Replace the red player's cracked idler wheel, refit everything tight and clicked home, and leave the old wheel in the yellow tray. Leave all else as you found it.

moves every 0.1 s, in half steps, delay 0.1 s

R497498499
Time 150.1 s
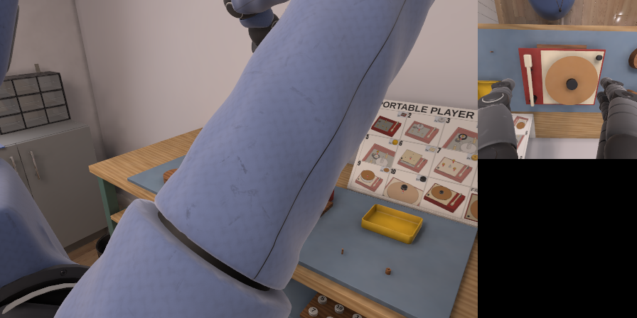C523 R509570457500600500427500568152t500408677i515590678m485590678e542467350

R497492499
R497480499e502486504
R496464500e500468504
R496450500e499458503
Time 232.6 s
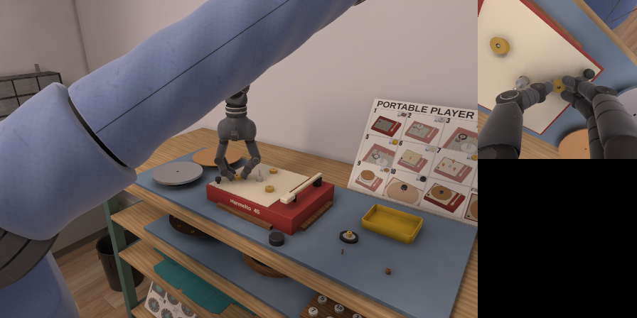C523 R490604476499600500400499504014t500481676i515517677m485517677e532479382

R496498502501402498500
R494498501500402500500e482478505
R494498501500402500500
R496498499500402500500e482476505
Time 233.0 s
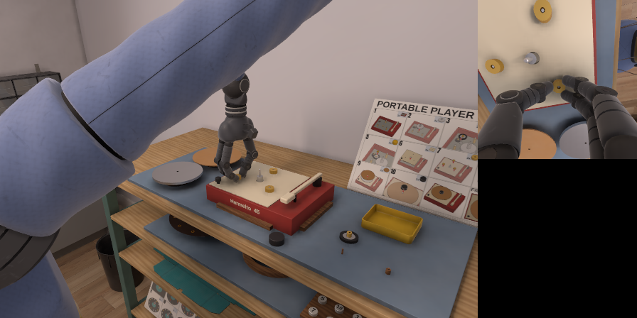C523 R490604477500600500424499436014t500481676i515517677m485517677e529474383

R496498499502402501500
R494498498502402501500e482478505
R494498498500402500500
R494498498500402500500e476476508
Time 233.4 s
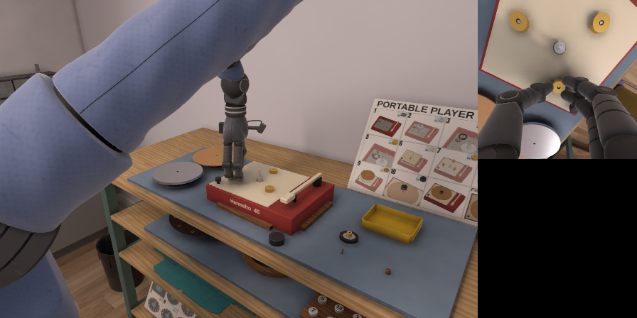C523 R490604477499600500486500401014t500481676i515517677m485517677e524468384

R494500498500402500500
R495498497500402500500
R495498497502402501500e477476506
R497500498502402501500
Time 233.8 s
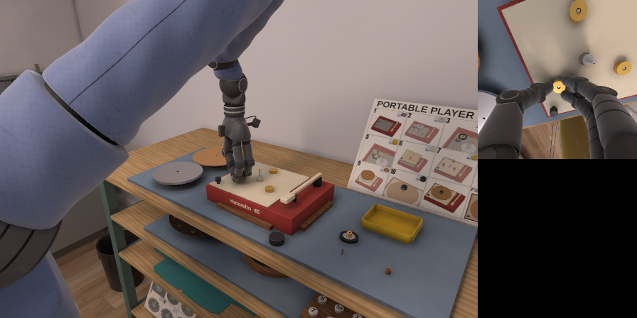C523 R489604477500600499556499417014t500481676i515517677m485517677e519463385

R498500496500400500500
R498498496500398500500e473476508
R497498498502398501500
R498500496503398499500
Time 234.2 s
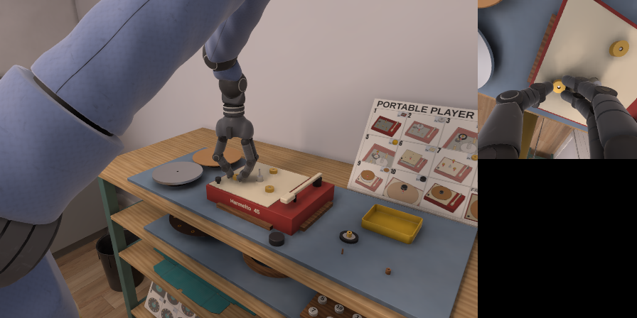C523 R489604477500600499597500478014t500481676i515517677m485517677e512456386

R499498497501408498500e473478508
R498500499500444500500
R498500499
R498500499500498500500
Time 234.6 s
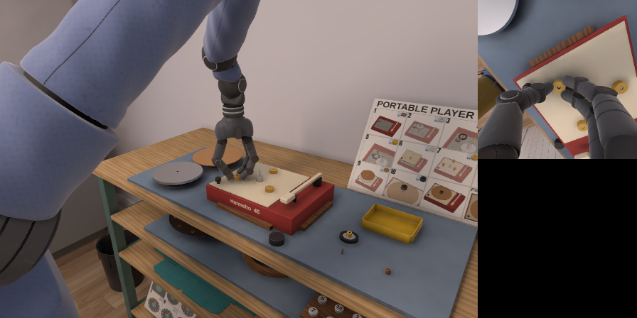C523 R489604476500600500595500531014t500481676i515517677m485517677e507452387

hold
R497498501500500500500
hold
R498498499
hold
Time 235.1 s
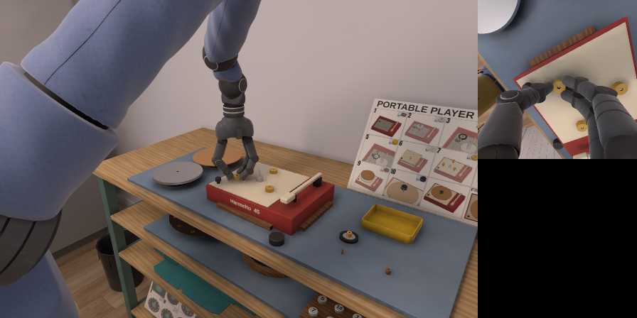C523 R489604476500600500595500531014t500481676i515517677m485517677e507452387

R497498501
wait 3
R498498499500502500500e512512501
R498498499500512500500t500503499i500498500m500498500e520520499
R500498500498546499500t500499500i500501500m500501500
R499496502498580499500t500498500i500502500m500502500
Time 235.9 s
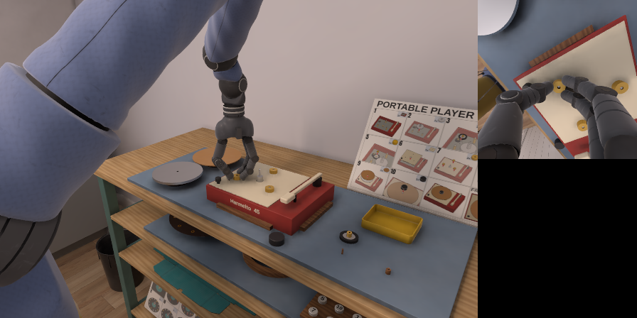C523 R489604476500600500596500527014t500481676i515517677m485518678e509453386

R499498502498598499500t500497500i500504500m500503500
R497498501501602498500
R497498501501602498500i500501500e530532498
R499496502498600499500i500501500
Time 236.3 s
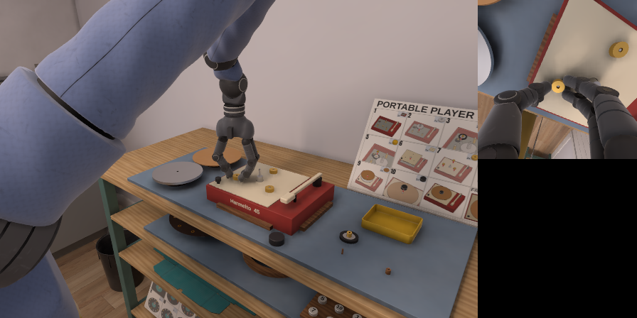C523 R489604477500600500592500462020t500478676i515520677m485520678e516459385

R498498503498600499500
R499498502500602500500e528534497
R498498499500602500500t500499500m500501500
R498498499500602500500i500501500e524530497
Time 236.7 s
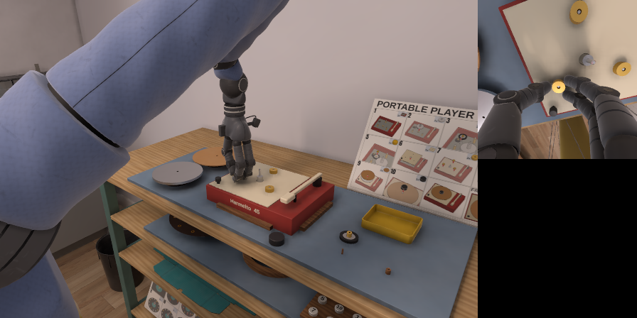C523 R490604477500600500541500409021t500478676i515521677m485521678e522465384

R498498499498602499500
R498498499498598499500t500499500m500501500
R498498499498598499500e523530498
R498498499500596500500
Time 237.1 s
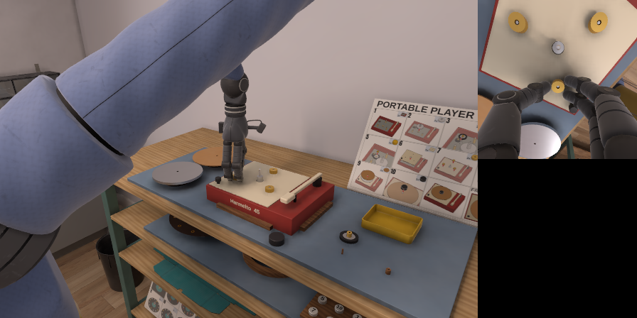C523 R490604477499600500467500406023t500477676i515522677m485522678e527471383

R497496501500596500500i500501501e519528496
R499498497498596499500
R498498499498598499500e517528500
R498498499500598500500
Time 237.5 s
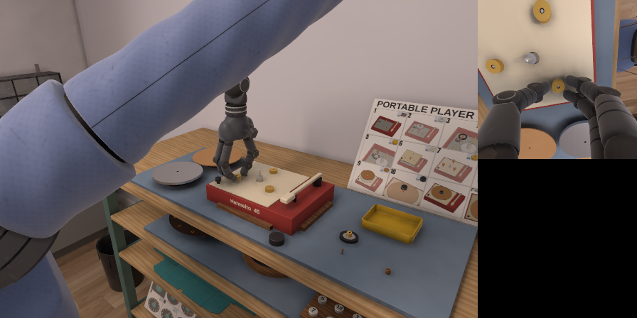C523 R490604477499600500413499451024t500476676i515523678m485522678e531477382

R498498499500596500500e517526497
R497498498498596499500
R496496499498596499500e513524502
R497498498500596500500
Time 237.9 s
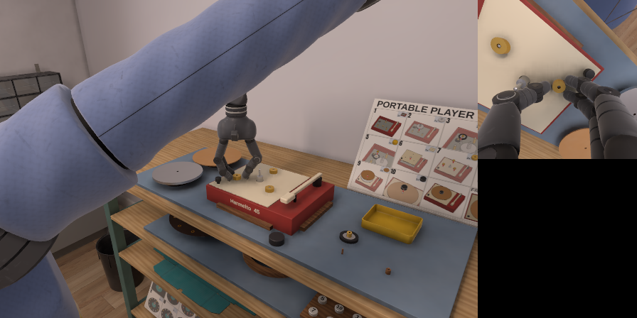C523 R490604476500600501402500521024t500476676i515523678m485522678e534482382

R497498498500598500500e513524499
R497498498500598500500
R496498499500596500500e511524502
R496498499498596499500
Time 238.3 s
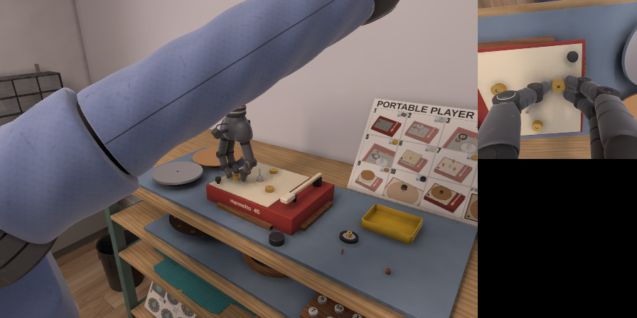C523 R490604476500600501441499581024t500476676i515523678m485522678e536487381

R496496499498598499500e509522504
R496498499500598500500
R496498499500596500500e511524502
R496498499500572500500
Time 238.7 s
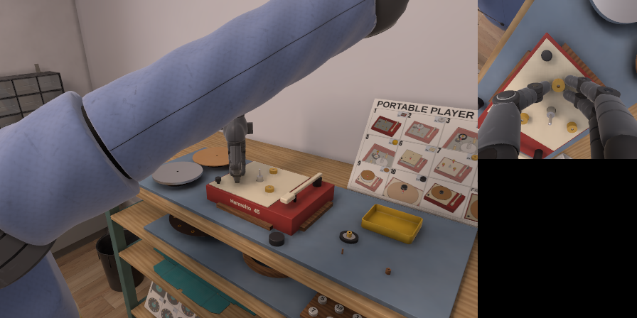C523 R490604476500600501510499600024t500476676i515523678m485522678e538491382

R496498502500534500500
hold
hold
Ri500498500
